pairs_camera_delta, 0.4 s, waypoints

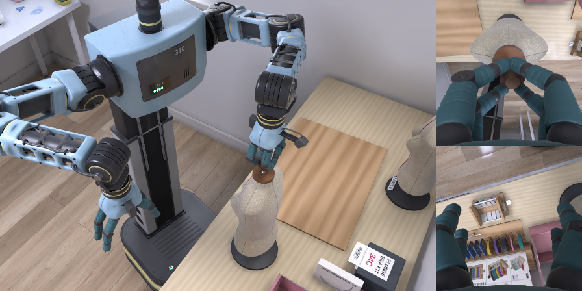R -205 177 939, 0 67 74, 75 -49 44, 112, tips 19 -66 131, 19 66 131, -19 66 131, -19 -66 131. L 114 36 1001, 0 67 74, -58 60 -55, 0, tips 20 6 128, 19 -5 129, -19 -7 130, -19 14 131. Base. Camera 1996, 0 -68 -74

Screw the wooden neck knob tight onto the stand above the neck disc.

R: position x=+0 y=+0 z=+0 rotation rx=-0.1 ry=+0.0 rz=+0.0 | L: position x=+1 y=+5 z=+10 thumb thumb_x=-1 thumb_y=-8 thumb_z=-3 index index_x=+0 index_y=+15 index_z=-8 middle middle_x=+0 middle_y=+18 middle_z=-9 ring ring_x=+0 ring_y=-20 ring_z=-9 | base forward=+0 left=+0 turn_left=+0.0
